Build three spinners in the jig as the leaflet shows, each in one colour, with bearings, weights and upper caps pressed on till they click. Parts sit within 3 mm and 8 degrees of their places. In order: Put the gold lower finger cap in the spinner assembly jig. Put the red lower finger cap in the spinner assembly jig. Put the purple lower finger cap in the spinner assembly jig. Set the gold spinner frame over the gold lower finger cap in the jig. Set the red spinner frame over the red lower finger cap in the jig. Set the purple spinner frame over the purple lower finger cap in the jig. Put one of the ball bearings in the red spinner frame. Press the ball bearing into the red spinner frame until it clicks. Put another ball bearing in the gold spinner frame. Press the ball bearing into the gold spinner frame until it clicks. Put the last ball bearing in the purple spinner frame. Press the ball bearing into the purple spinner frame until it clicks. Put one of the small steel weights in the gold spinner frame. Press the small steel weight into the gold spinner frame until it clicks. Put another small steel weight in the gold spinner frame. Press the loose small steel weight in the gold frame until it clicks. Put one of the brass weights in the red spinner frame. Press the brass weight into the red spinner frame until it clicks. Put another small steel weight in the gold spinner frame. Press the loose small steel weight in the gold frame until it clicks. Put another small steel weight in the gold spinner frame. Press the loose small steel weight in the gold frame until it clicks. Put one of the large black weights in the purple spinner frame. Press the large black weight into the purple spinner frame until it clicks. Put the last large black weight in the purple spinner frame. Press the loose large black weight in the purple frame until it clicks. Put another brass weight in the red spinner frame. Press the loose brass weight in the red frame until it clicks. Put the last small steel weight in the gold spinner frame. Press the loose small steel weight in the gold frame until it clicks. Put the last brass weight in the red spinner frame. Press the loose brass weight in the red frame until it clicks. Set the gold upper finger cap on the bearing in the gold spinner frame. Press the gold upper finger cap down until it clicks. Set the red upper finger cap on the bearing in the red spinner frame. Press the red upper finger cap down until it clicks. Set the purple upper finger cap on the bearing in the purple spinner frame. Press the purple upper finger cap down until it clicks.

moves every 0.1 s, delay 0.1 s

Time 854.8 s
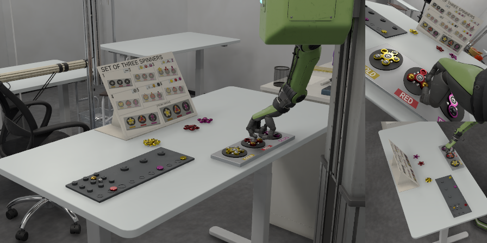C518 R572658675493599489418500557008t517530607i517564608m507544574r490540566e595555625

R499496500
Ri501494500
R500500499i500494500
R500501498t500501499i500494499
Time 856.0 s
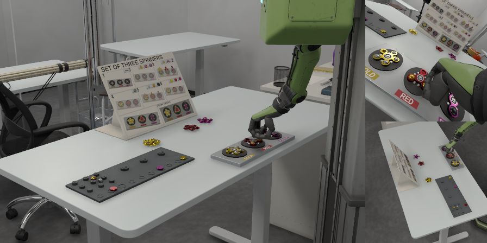C518 R571659675492599491419499559000t517540605i519551607m507544574r490540566e594556625

R500508500500501500500t501506497i501494497m500500498r500500498
Rt502512494i502489494m500500497r500500497
Rt502514493i502488494m500500497
Rm500500497r500500497
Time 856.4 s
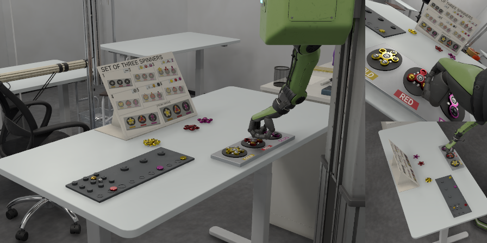C518 R571659676492599491419498559000t517539604i520550605m507544571r490541564e593557624

R501503499499500499500m500500497r500500497
R501501498498498499500t502514494
R501498498498497500500t502510496i501493497m499500500r499500500
R501495498498497500500t501502499i500501500m500500504r500500503
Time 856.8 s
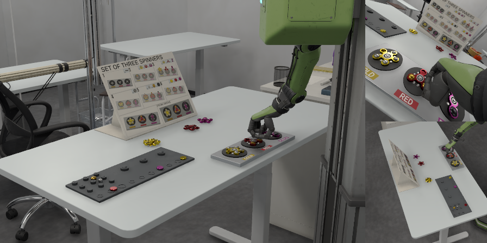C518 R571659676493599490418500558000t517540605i520550606m507544568r490541561e594555625

R501490498498496500500t500496501i498507501m500500505r500500505
R498485498498494500500i499507501m500500505
R486483492497490501500t500492502i499509501
R473483485497485502500t500494501i499506501
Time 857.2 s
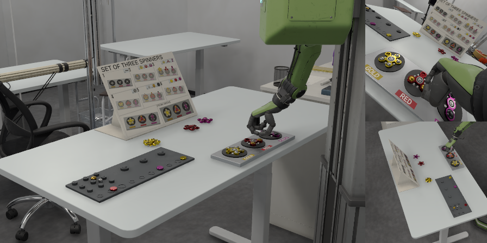C518 R571654674494599486414502551000t517537606i519557607m506543574r490540565e597551627

R460487477499484502500
R451492471500486502500
R447495468501489502500
R447496467503492501500
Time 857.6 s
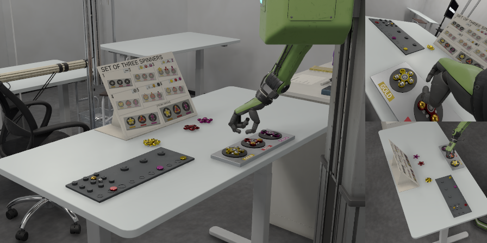C518 R552650664494598483405500531005t517532607i518562608m506543574r490540566e597543633

R448497467504496501500
R448497468505499502500
R448498468505502503500
R447499467506504504500
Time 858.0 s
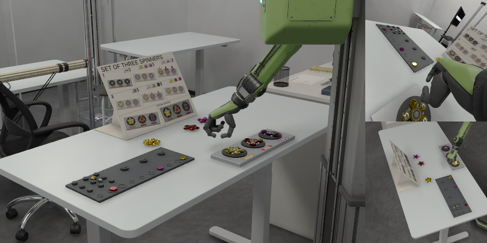C518 R529649650493599490404496526005t517532607i518562608m506543574r490540566e595542634

R448499467507506504500
R448500467507507503500
R448501468506507502500
R447502469505506500500
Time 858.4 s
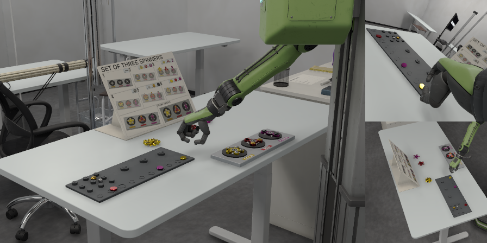C518 R506648637488599500407489534005t517532607i518562608m506543574r490540566e592555626

R447502469504504499500
R447502468503503497500
R447503468502501496500
R447504468501499496500
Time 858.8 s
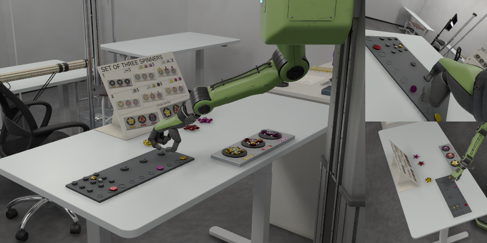C518 R483649623491599507409489539005t517532607i518562608m506543574r490540566e580574610

R447505468500497496500
R448506469499496496500
R448507469499494496500
R449509470499493496500
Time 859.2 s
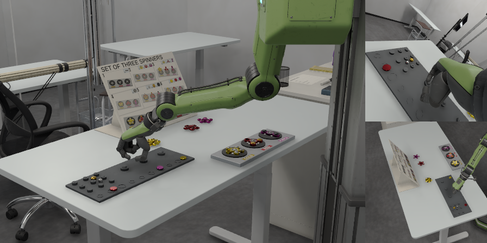C518 R459652610497600506406495535005t517532607i518562608m506543574r490540566e557584595

R455512473499494497500
R464513478499494498500
R479512487
R491509494499498500500
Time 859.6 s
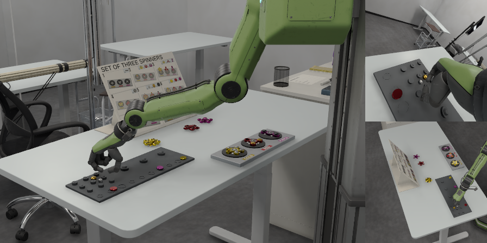C518 R441657599501600505403500525005t517532607i518562608m506543574r490541566e534582584

R498505498
hold
R501500500500500500500
hold
hold
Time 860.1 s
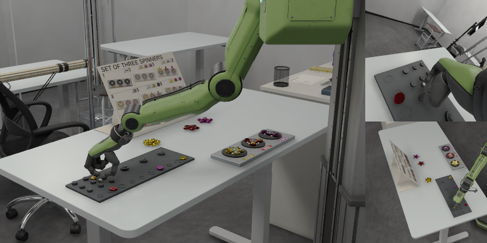C518 R440659598501600504403500525005t517532607i518562608m506543574r490541566e530581583

R498501501
R496502501
R496503501
R497505501
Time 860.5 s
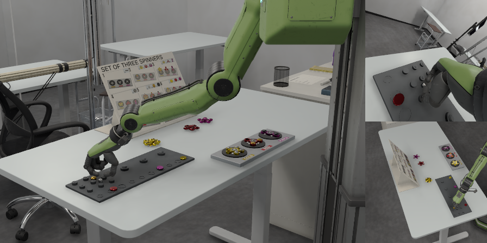C518 R439660598501600504403500525005t517532607i518562608m506543574r490541566e529581583

R498506500
R500508500t500504500i500496500
R500506500t500505500i501495500
R500503500i501495500
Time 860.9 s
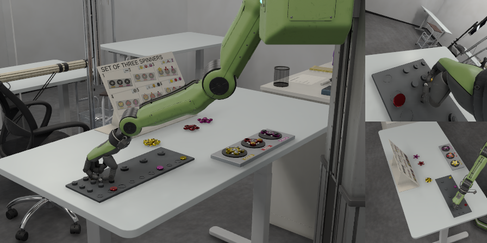C518 R439663599501600504403500525003t517534607i518560608m506543574r490541566e526580583

Ri501495500
R501502500t500499499i500498499
Rt501502497i501496497m500500497r500500498
Rr500500497
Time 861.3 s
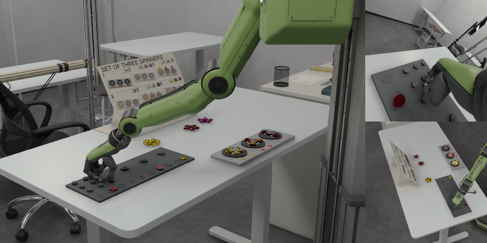C518 R438663599501600504403500524001t517535607i519557608m506543574r490540566e525579583

Rt501504498i501496498m500500497
Ri500496499m500500497r500500497
R501500500t500506498m500500497r500500497
R501497500t501509496i501492497m500500497
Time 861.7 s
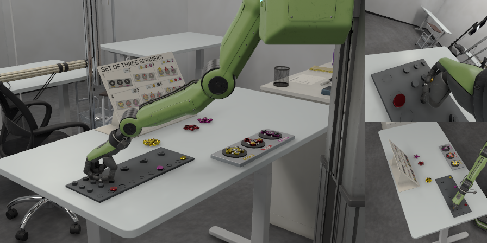C518 R438663599501600504403500524001t518534606i519557608m506544570r490541562e525579583

R501492501t501510495i502491495m500500497r500500497
R504482503499503500500i502490494m500500497
R511476506498506499500t501510495m500500497r500501497
R527478513496512497500m500500497
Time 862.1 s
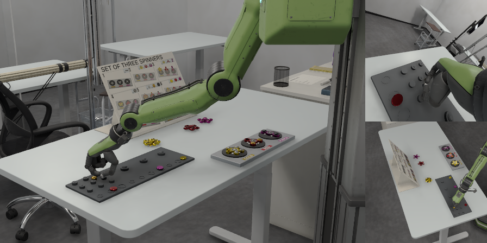C518 R440658599502600503404501528001t517535606i518557609m506544566r490541559e529581583

R542483521495519495500
R549488526495522495500m500501498r500501499
R551491526496522496500
R552494526497522497500
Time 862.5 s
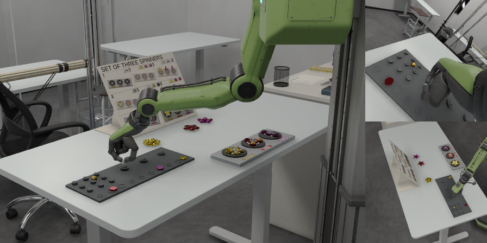C518 R459651608508600495415509553001t517535606i518557609m506544563r490542557e545584591

R552495526498522497500
R551497526499523497500
R552498526499524497500
R552499526500525497500
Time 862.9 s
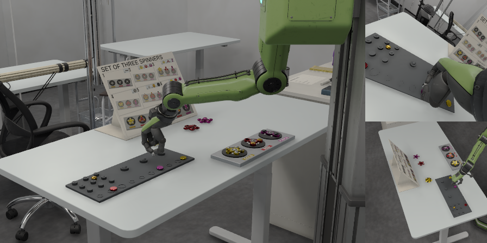C518 R482649619509599489439514578001t517535606i518557609m506545563r490542556e564581601

R552500525501526497500
R552500525502527497500
R552501526504528497500
R551502526505527498500
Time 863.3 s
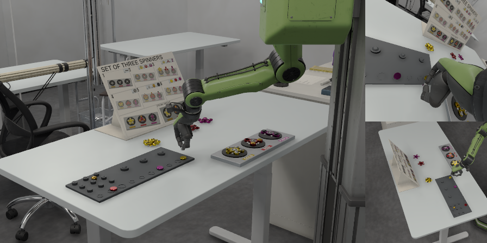C518 R505649630508599488474514596001t517535606i518557609m506545563r490542556e577575610

R551503525506526499500
R551505525507524499500
R550507524507522500500
R544509521507520500500
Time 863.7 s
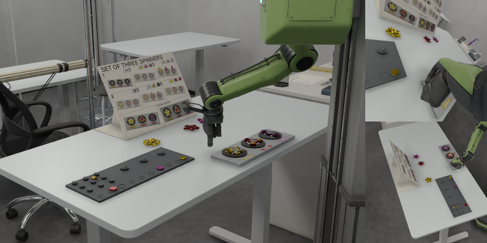C518 R527651641506600494512505599001t517535606i518557609m506545563r490542556e587568615

R536510517505517500500
R523510512503511501500
R512509506501506501500
R505505502500503500500
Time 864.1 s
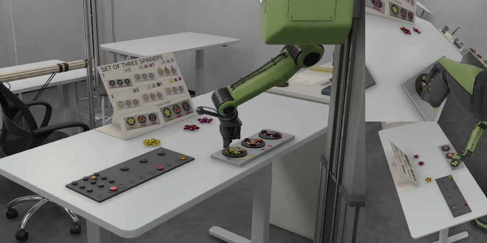C518 R541655648504600500533499594001t517535606i518557609m506545563r490542556e591565617

hold
hold
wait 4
R500502500
R500503500
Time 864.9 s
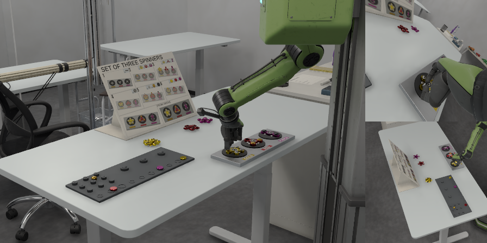C518 R542656648504600500535499594001t517535606i518557609m506545563r490542556e591565616

R500503500
R500503500
R500502500500501500500
R500502500
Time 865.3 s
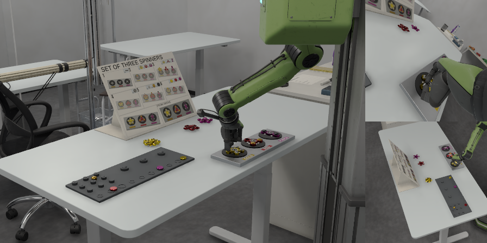C518 R542657648504600499535499594001t517535606i518557609m506545563r490542556e591566616

hold
R500502500
R500503500500500500500
R500503500t501507497i502492496r500501499
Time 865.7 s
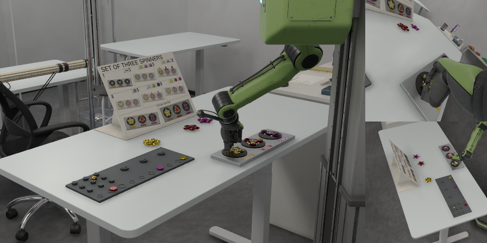C518 R542658648504600499535499593001t517535606i518557609m506545563r490542556e590567615

R500502499500500500500t500503499i500497499r500501500
R500501499t500499500i500501500r500499500
Rt500498500i499503500r500499501
Rt500496500i499504500
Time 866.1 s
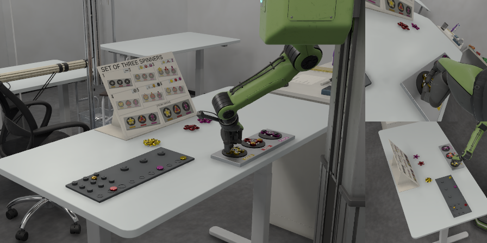C518 R542659648504600499536500593001t517535607i518557608m506545563r490543556e590567615

Rt500498500
Ri500503500m500500501
Ri500502500m500500502r500500501
Ri500502500
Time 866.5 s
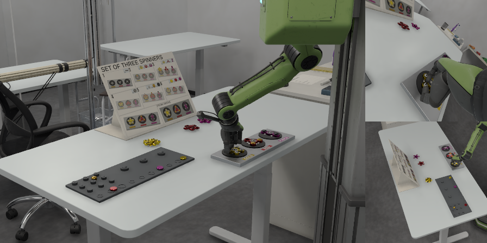C518 R542659648504600499536500593006t517532606i518561608m506545563r490542557e590567615

hold
hold
R500496500
R500493500501499500500t500504500i500495500m500499509r500498509
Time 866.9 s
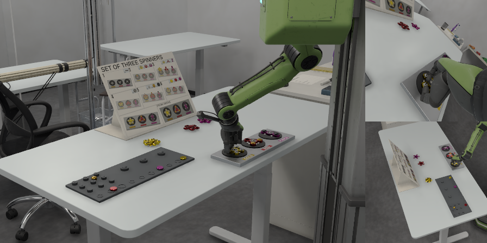C518 R542659648504600499536500593006t517532606i518563608m506545565r490542558e590567615

R500494500t500505500
R500497500i501494500r500499507
Ri501494500m500500503
R500501500i501494500
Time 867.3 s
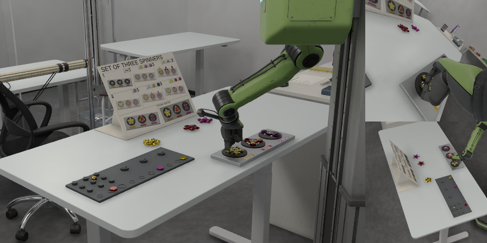C518 R542657648504600500535499594000t517537606i518557608m506543573r490540566e591566616

R500503500i500495499
R500503500t500502500i500497499
R500505501t500503500
R501507502499501499500t500504500
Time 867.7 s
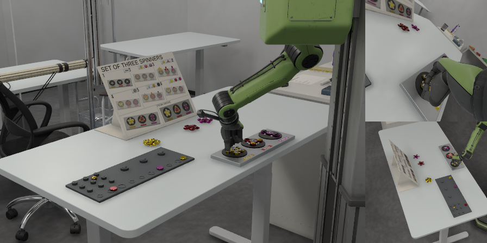C518 R542658648504600499535499594000t517538607i519552608m507543574r490540566e590566615

R502508502t500504500
R503508503
R503508504
R503508504
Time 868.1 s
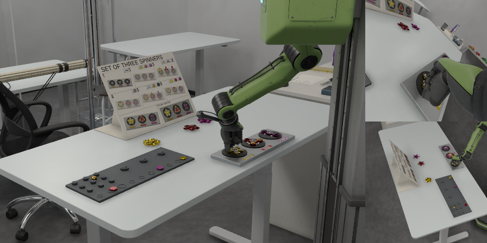C518 R541659648504600499536499593000t517539605i519553606m507543574r490540566e589567615

Rt501503501
hold
Rt501501500i500498500m500500499r500500499
R502505503t502507497i501493497m500500497r500500497
R501502502t502510495i502491496m500500498
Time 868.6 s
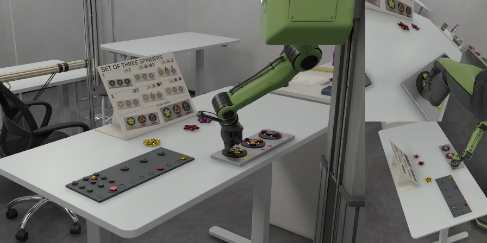C518 R541659648504600499536499593000t517539605i519552606m507543574r490540566e589567615

R500498501500500500500t502507497i501495498r500500499
R500494499t501500501i500502501m500500501r500500501
R500490499501499500500t500497502i499507502m500500502r500500502
R498486498501497500500t500495502i499508502r500500502
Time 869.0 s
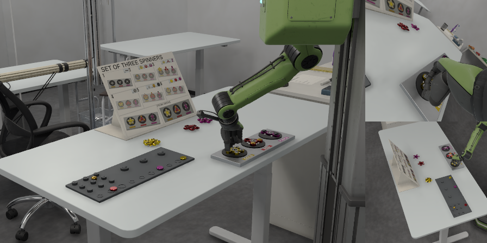C518 R542658648504600499536499593000t518540605i520551606m507543572r490540564e590567615

R488483494500494501500t500489502i498512501
R475483489498491501500
R462487484496487502500
R451491479494485503500t500498499
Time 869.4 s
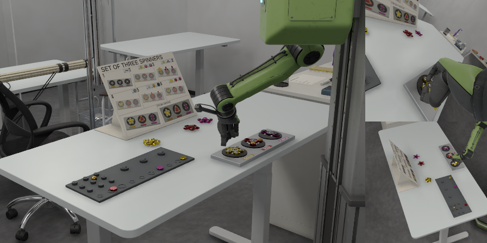C518 R536651646503600500527500596007t518531607i518563608m507543574r490540566e591564618

R447495477493484504500
R446497476493482505500
R447498476494481505500
R447499476495480506500
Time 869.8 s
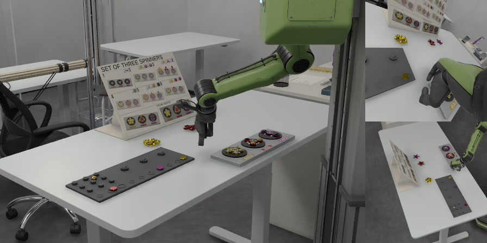C518 R514649636499600491503509600010t518529606i517565608m507543574r490540566e583570614

R446500476496479506500
R447501476497480506500
R447502476498480507500
R447503476498481507500
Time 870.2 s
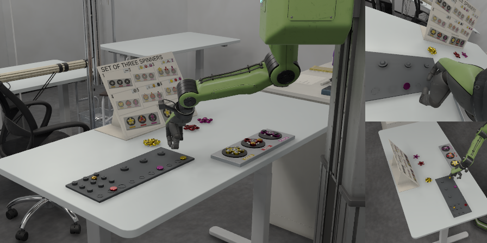C518 R490648626495598483471515595010t518529606i517565608m507543574r490540566e572577607

R447503476499483506500
R447504476500484506500
R447506477500484506500
R447507477501485507500
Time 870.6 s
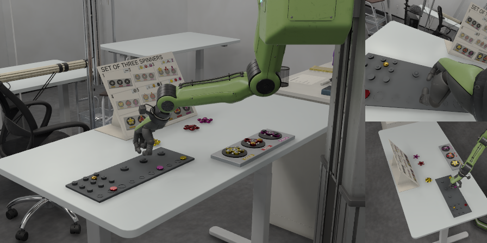C518 R466650615491597479446512583010t518529606i517565608m507543574r490540566e557582598

R448509477501485507500
R451511477502486506500
R459513481502488506500
R470514487502491505500
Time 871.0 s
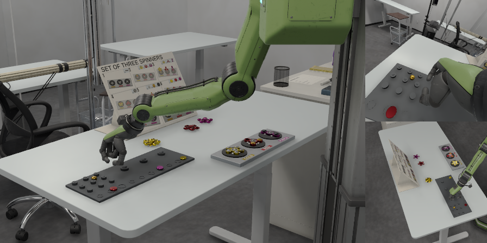C518 R443654605487597479428505569010t518529606i517565608m507543574r490540566e537582589

R484512493502495503500
R494508498501498501500
R500505500
R500501500500500500500
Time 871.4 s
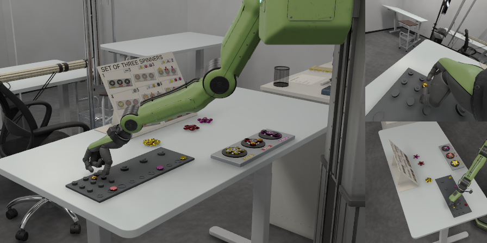C518 R434659601484597480421500562010t518529606i517565608m507543574r490540566e526579585

R500500500
hold
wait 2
R499501502
R497502503
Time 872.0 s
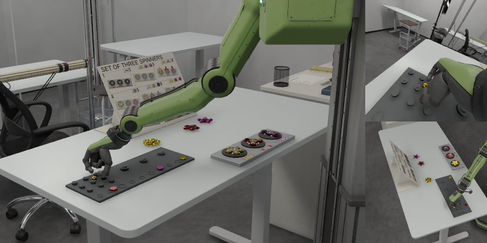C518 R434659601484597480421500562010t518529606i517565608m507543574r490540566e526579585

R496503503
R497504503
R498506502
R499508501t500504500i501496500
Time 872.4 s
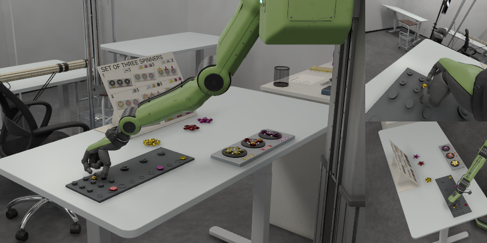C518 R433661603484597480421500562010t518529606i517565608m507543574r490540566e522577585

R500506500t500505500i501495500
R500503500
R500501500i500495500
Rt500498500i500499500
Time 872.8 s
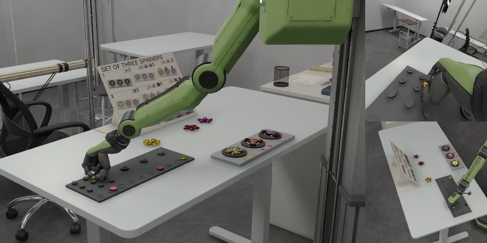C518 R433663603484597480421500562004t518533606i518561608m507543574r490540566e519576585

Rt500500499i500497498m500500498r500500498
Rt500501499m500500497r500500497
Rt500503499i500496499m500500497
Rm500500497r500500497
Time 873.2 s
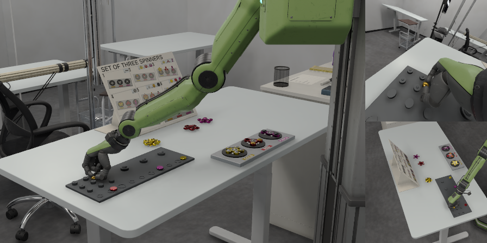C518 R433663603484597480421500562004t518532606i518560607m507543572r490540564e519575585

Rm500500497r500500497
R500498500i501496498m500500497
R501494500r500501498
R502485502500502500500t500504498i501495498
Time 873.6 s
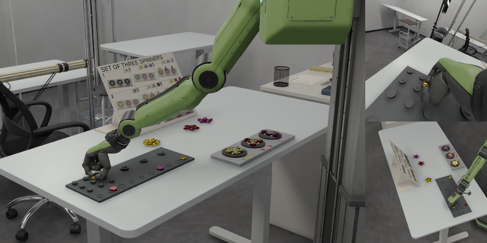C518 R433663603484597480421500562004t518533606i518559608m507543569r490540561e520576585

R508478505499504500500t501505498m500501499
R525477514498509499500m500501498r500501498
R542482523496514497500m500500497
R550487528496517497500t500506497i501494497m500500497r500501498
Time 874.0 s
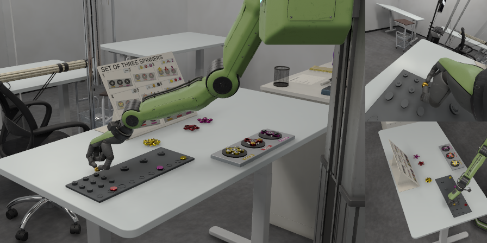C518 R438655606484596479426502567004t518533607i518559608m507544567r490542559e532581588

R552490530496518498500t500507496i501493496r499501498
R553493530497517499500t500508496i501492496m500501498
R553495530498516499500t501509495
R553496530499516499500t501510495i502491495r500500499
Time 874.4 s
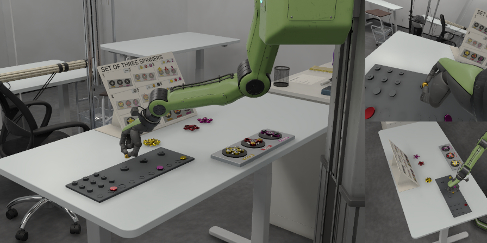C518 R461650619481596479446508584004t518533607i518559608m507544564r489543557e554582599

R554497531499517499500
R554498531499517499500i502490495
R553498530500517499500
R552499530500518498500t501508496i501492496
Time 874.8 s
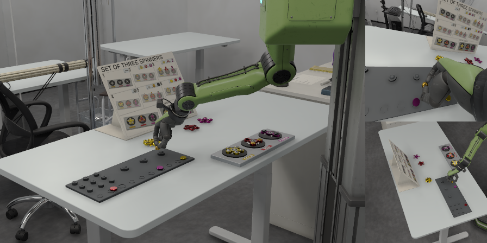C518 R484649632477596483469510595004t518533607i518559608m507545563r489543556e573575611

R553499530501519498500i501493496
R553500530501519499500t501504497i501495497
R553501530502520499500
R554502531502520499500
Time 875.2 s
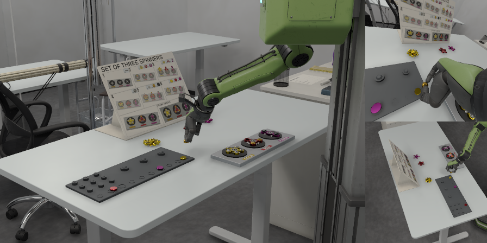C518 R508648645475596490496509599004t518533607i518559608m507545563r489543556e586564621

R553502531503520500500t500504498i501495498r500500501
R553503530504519500500
R552504529504518500500
R553505530504518501500
